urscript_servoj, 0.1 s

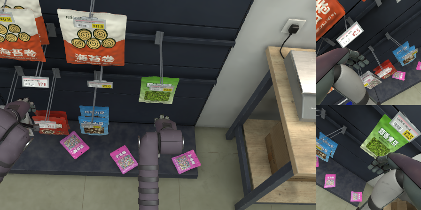R joints 8 -9 19 75 -21 79 3, 457 -348 807, 0 0 -100, 100 0 0, 114, tips 15 -24 137, 21 109 141, 4 109 141, -13 110 136, -28 111 118. L joints -39 7 11 64 -41 94 34, 464 123 871, 0 0 -100, -100 0 0, 114, tips 15 24 137, 21 -109 141, 4 -109 140, -13 -110 136, -28 -111 118. Torso joints 34. Camera -78 -208 1960, 51 -11 -85, -1 -99 12
servoj([0.1338, -0.1511, 0.3349, 1.3023, -0.3631, 1.3866, 0.0518]) # right
rq_move(0) # right
set_thumb([0.015, -0.024, 0.137]) # right
set_index([0.021, 0.109, 0.141]) # right
set_middle([0.004, 0.109, 0.141]) # right
set_ring([-0.013, 0.110, 0.136]) # right
set_little([-0.028, 0.111, 0.118]) # right
servoj([-0.6745, 0.1161, 0.1991, 1.1241, -0.7147, 1.6442, 0.5996]) # left
rq_move(0) # left
set_thumb([0.015, 0.024, 0.137]) # left
set_index([0.021, -0.109, 0.141]) # left
set_middle([0.004, -0.109, 0.140]) # left
set_ring([-0.013, -0.110, 0.136]) # left
set_little([-0.028, -0.111, 0.118]) # left
set_torso([0.034])

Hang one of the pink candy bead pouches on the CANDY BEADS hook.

servoj([0.1351, -0.1383, 0.3476, 1.2727, -0.3706, 1.4065, 0.0545]) # right
servoj([-0.6715, 0.1362, 0.2126, 1.0812, -0.7243, 1.6668, 0.5898]) # left
set_torso([0.018])
